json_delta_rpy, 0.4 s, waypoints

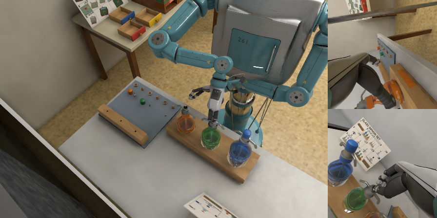R 419 -32 1030, 5 0 -100, 99 10 5, 5, tips 15 35 124, 24 55 125, 7 56 125. L 268 -156 852, 80 -15 -57, 19 98 0, 96, tips 16 19 119, 21 -113 121, 4 -113 122. Base. Camera 970 132 1896, -46 -35 -82, -50 86 -9

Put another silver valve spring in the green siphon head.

{"right": {"position": {"x": 0.3, "y": 0.1, "z": -15.4}, "rotation": {"roll": 0.0, "pitch": -0.1, "yaw": 0.0}, "grip": 0.00, "thumb": {"thumb_x": 0.7, "thumb_y": 9.8, "thumb_z": -2.9}, "index": {"index_x": -1.3, "index_y": -4.9, "index_z": -1.9}, "middle": {"middle_x": -0.8, "middle_y": -4.1, "middle_z": -2.2}}, "left": {"position": {"x": -0.1, "y": 0.0, "z": 0.3}, "thumb": {"thumb_x": -0.1, "thumb_y": 0.0, "thumb_z": 0.0}, "index": {"index_x": 0.4, "index_y": -3.3, "index_z": -2.1}, "middle": {"middle_x": 0.1, "middle_y": -0.3, "middle_z": 0.1}}, "base": {"forward": -0.2, "left": -0.2, "turn_left": 0.0}}
